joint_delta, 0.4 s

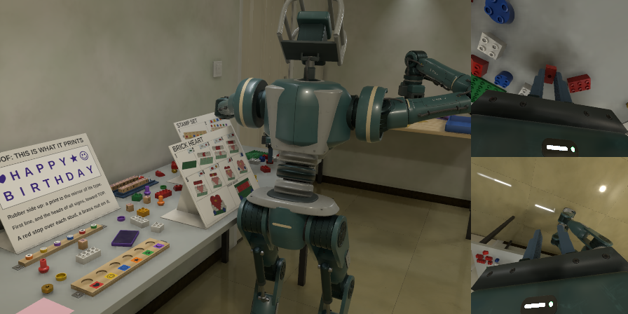R joints 121 71 -91 120 -66 108 114, 340 -300 345, 1 1 -100, -88 -48 -1, 31. L joints 72 45 -86 72 -100 78 -43, 541 318 39, 0 1 -100, -94 -33 0, 19. Torso joints 371. Base. Camera -1436 -426 633, 87 41 -27, 43 -90 2

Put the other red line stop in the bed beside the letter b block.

L527652524734513558677491
